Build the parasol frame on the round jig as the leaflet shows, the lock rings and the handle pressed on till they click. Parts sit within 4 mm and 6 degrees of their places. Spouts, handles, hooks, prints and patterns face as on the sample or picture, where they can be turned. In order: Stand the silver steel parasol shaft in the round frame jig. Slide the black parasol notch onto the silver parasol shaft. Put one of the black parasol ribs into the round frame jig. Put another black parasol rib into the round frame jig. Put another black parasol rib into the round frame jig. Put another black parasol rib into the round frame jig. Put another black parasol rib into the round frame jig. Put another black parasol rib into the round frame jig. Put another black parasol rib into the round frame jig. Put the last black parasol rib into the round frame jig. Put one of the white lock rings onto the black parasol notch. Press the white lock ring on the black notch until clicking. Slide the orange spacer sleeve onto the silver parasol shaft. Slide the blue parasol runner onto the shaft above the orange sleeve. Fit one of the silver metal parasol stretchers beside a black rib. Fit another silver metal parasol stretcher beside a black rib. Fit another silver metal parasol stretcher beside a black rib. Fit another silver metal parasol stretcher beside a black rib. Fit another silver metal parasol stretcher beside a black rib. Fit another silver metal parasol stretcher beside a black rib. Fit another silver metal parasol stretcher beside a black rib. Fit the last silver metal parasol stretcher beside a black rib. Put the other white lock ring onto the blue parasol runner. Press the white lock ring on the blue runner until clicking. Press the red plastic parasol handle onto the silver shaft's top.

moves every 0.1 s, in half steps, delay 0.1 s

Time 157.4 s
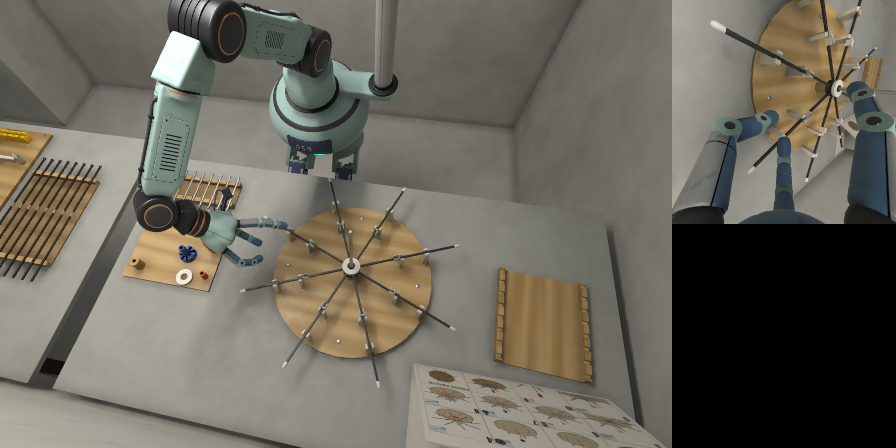C562 R444700344563578503559455433070t500484646i571541647m474515647e437601403

R377520480500500503500
R378524478
R378528478500500503500
R394536480
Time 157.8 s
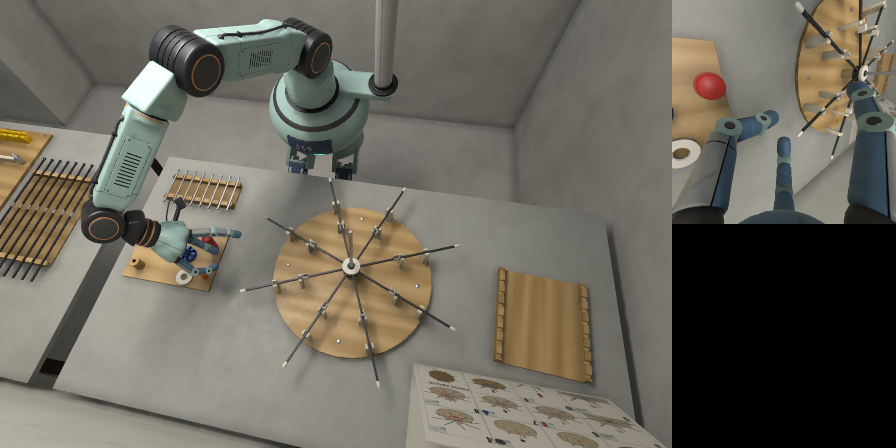C562 R413704340562578504560455434070t500484646i571541647m474515647e422617399

R419542484
R460544490
R496540495
R507524498
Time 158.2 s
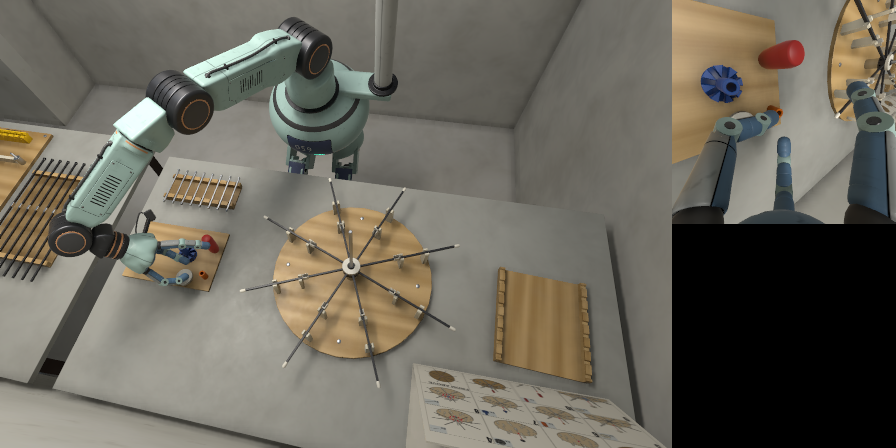C562 R396712337562579505561456434070t500484646i571541647m474515647e412638397

R504508498499500502500
hold
hold
hold
